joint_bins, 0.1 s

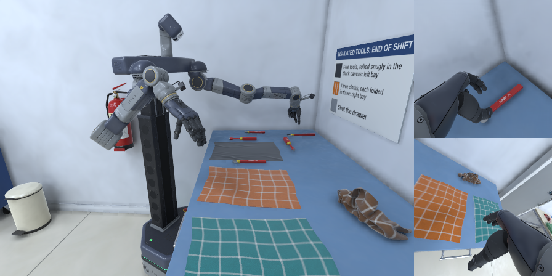R joints 78 61 -54 114 61 -97 15, 431 -359 1057, 0 0 -100, 100 0 0, 96, tips 15 -12 123, 21 106 124, 4 106 125, -13 107 122, -28 104 102. L joints 25 78 53 12 -88 -69 88, 601 627 920, 17 6 -98, 35 -94 0, 42, tips 15 -18 125, 24 -75 125, 6 -75 125, -10 -40 67, -21 -39 60. Torso joints 593. Base. Camera 881 -926 1282, -53 80 -30, 84 54 -4

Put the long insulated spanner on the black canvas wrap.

128 127 127 128 127 128 128 255 128 128 128 128 128 128 128 128 128 128 128 128 128 128 128 129 128 128 126 128 128 129 111 128 128 128 128 128 128 128 128 128 128 128 128 128 128 128 128 128 128 128
